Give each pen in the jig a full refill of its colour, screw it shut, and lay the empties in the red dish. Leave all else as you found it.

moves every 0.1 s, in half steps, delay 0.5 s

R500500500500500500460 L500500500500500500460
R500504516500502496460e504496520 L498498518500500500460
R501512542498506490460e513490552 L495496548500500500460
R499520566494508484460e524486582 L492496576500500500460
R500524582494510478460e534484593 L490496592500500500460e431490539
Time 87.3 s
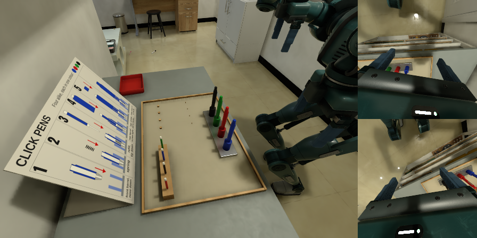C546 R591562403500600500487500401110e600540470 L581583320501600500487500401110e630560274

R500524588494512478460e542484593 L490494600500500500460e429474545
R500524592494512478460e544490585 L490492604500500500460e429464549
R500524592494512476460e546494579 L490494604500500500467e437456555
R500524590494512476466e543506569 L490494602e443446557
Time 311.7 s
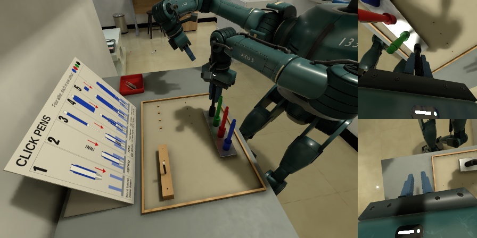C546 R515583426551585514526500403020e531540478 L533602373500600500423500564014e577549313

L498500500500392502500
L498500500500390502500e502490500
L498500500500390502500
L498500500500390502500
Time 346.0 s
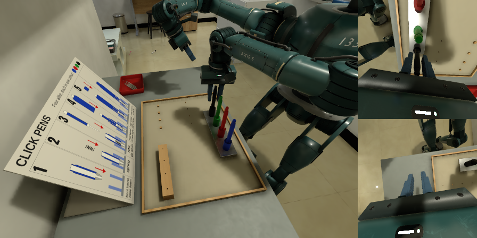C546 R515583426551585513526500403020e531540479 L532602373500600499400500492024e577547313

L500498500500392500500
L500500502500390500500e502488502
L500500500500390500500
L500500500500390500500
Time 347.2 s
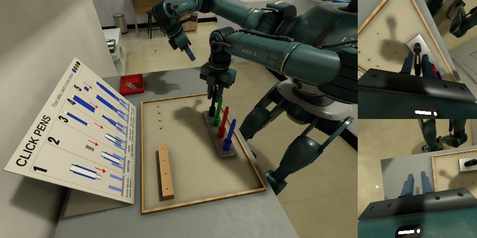C546 R515583426551585513526500403020e531540479 L532602373500600500584500446024e578541314

hold
hold
L500500500500506500485
L500500500500518500500
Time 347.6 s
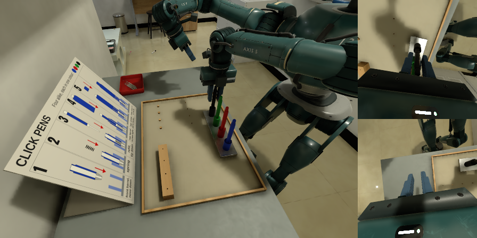C546 R515583426551585513526500403020e531540479 L532602373500600500597500524024e579538315

L500500500500552500500e500502498
L500500500500588500500
L500500500500606500500
L500500500500608500494e498514496
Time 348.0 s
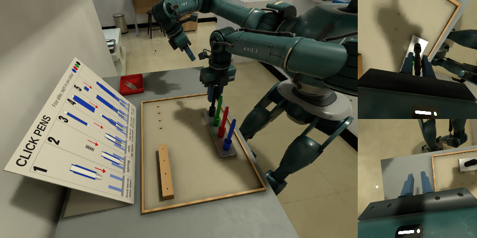C546 R515583426551585513526500403020e531540479 L532602373500600500594500533024e579538315

L500500500500610500500
L500500500500610500500
L500500500500608500500e498512498
L500500500500608500500
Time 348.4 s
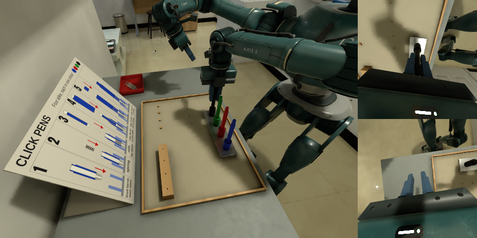C546 R515583426551585513526500403020e531540479 L532602373500600500599500486014e578540314

L500500500498608500500
L500500500498608500500e498508502
L500500500500608500500
L500500498500610500500
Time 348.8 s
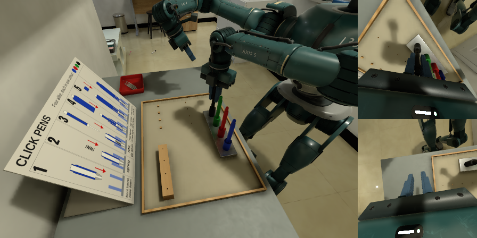C546 R515583426551585513526500403020e531540479 L532602373500600501565500424013e578543313

L500500498500608500500e498508500
L500500500498608500500
L500500500498608500500
L500500498498608500500e500502500
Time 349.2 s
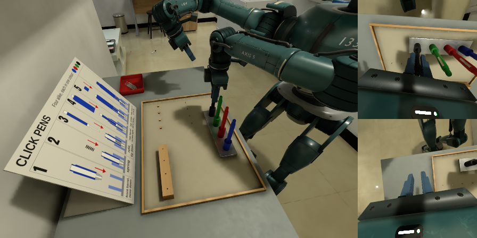C546 R515583426551585513526500403020e531540479 L532602373501600500489500401013e577545313

L500500498500610500500
L500500498500610500500
L500500500498608500500
L500500500498608500500e498500504
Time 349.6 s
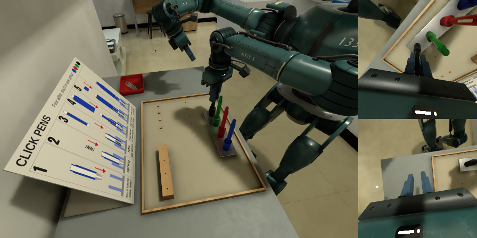C546 R515583426551585513526500403020e531540479 L532602373500600500414500449013e577548313

L500500498498608500500
L500500498500608500500
L500500498500610500500
L500500498498608500500e500502500
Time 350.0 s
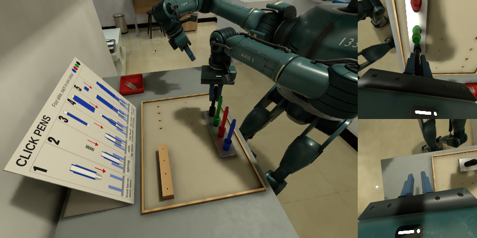C546 R515583426551585513526500403020e531540479 L532602373500600500404500529013e577549313

L500500500498608500500
L500500500498608500500
L500500498500608500500e498500502
L500500498500602500500
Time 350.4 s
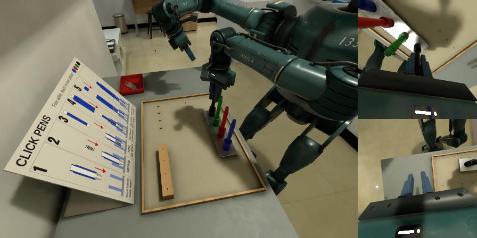C546 R515583426551585513526500403020e531540479 L532602373500600500456500590013e577551313

L500500498500564500500
hold
hold
L500500500498500500500
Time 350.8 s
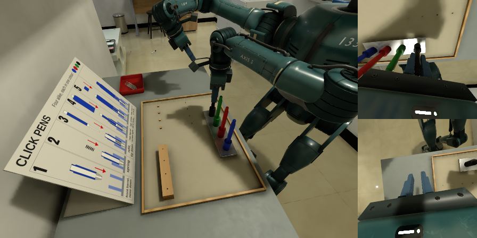C546 R515583426551585513526500403020e531540479 L532602373500600500525500597013e577551313

hold
L500500500498494500515
L500500498500454500511
L500500500500412502500e502492498
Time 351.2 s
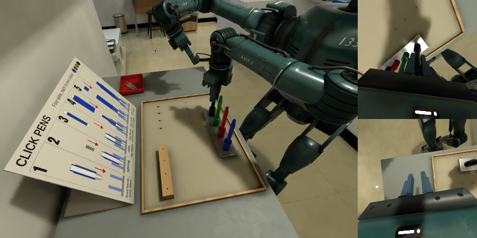C546 R515583426551585513526500403020e531540479 L532602373500600501567499574013e577552312

L500500500500394502500
L500500500500392500500
L500500500500390500500e500494502
L500500502500390500500
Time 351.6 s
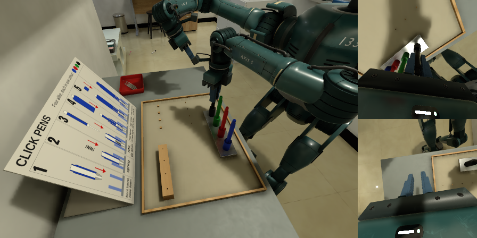C546 R515583426551585513526500403020e531540479 L532602373500600500566500575016e577552313

L500500502500392500500
L500500500502390500500e500494500
L500500500502390500500
L500500498500390500500
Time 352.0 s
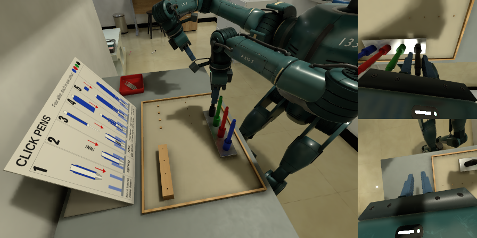C546 R515583426551585513526500403020e531541479 L532602373500600500500500600024e577551313

L500500500500392500500e502490500
L500500500500392500500
L500500500500390500500
L500500500500390500500e500492502
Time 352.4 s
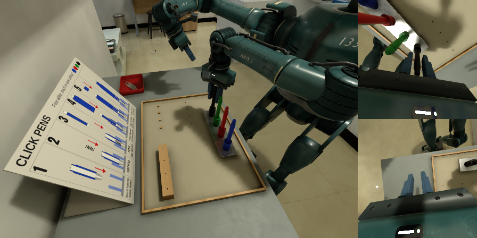C546 R515583426551585513526500403020e531540479 L532602373500600500426500567024e577550313

L500500500500390500500
L500500500500390500500
L500500500500392500500e502486502
L500500500500390500500
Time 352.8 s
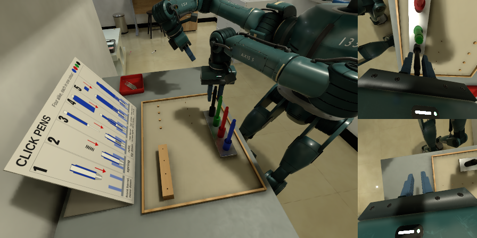C546 R515583426551585513526500403020e531540479 L532602373500600500400500491024e577548313

L500500502500390502500
L500500500500390502500
L500500500502392500500e502486500
L500500500502390500500
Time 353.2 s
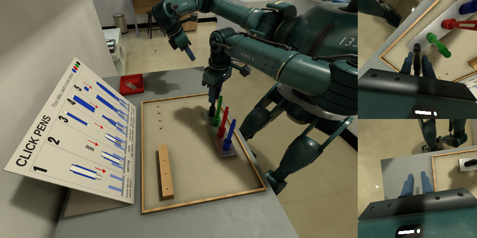C546 R515583426551585513526500403020e531540479 L532602373501600500439500420024e577547313

L500498500500390500500
L500500500500390500500
L500500500500390500500e504484502
L500500500500392502500
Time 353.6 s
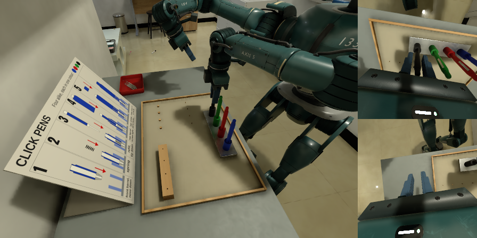C546 R515583426551585513526500403020e531540479 L532602373500600500517500402024e577544313

L500500500500392502500
L500500500502400500500e504484502
L500500500502436500500
L500500500500476500500
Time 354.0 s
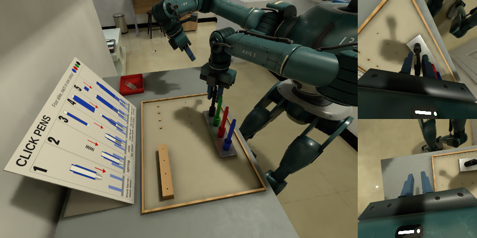C546 R515583426551585513526500403020e531540479 L532602373500600500585500447024e578542314

hold
L500500500
L500500500500502500484
L500500500500506500500
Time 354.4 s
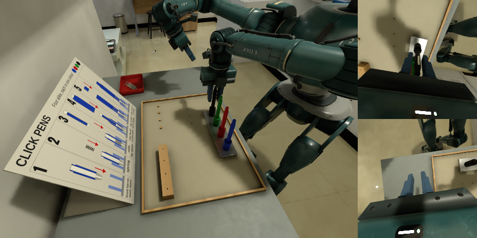C546 R515583426551585513526500403020e531540479 L532602373500600500597500524024e579538314

L500500500500518500500
L500500500500554500500
L500500500500590500500
L500500500500606500495e498512496
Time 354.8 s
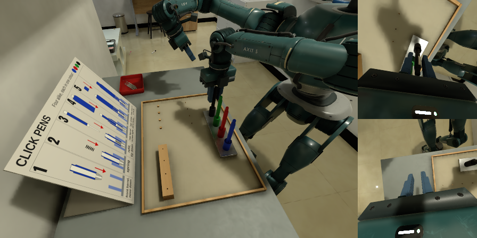C546 R515583426551585513526500403020e531540479 L532602373500600500594500534024e579538315

L500500500500608500504
L500500500500608500500
L500500500500608500500
L500500500498608500500e498506502
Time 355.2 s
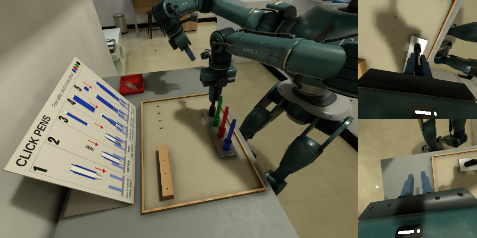C546 R515583426551585513526500403020e531540479 L532602373500600500600500505013e578540314

L500500500498610500500
L500500500500610500500
L500500498500608500500
L500500500500608500500e500506498
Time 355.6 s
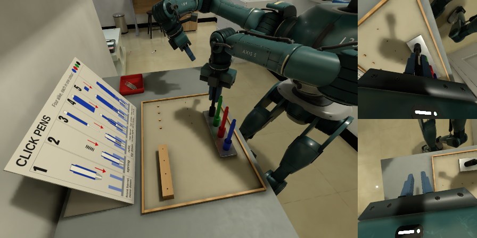C546 R515583426551585513526500403020e531540479 L532602373500600501579500438013e578542313

L500500500498608500500
L500500500498608500500
L500500498498608500500
L500500498498610500500e500502500
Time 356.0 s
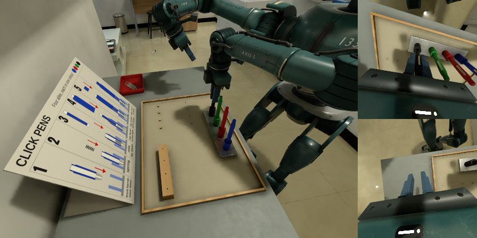C546 R515583426551585513526500403020e531540479 L532602373500600500508500400013e577545313

L500500498498610500500
L500500498498608500500
L500500498498608500500
L500500498498610500500e500502500
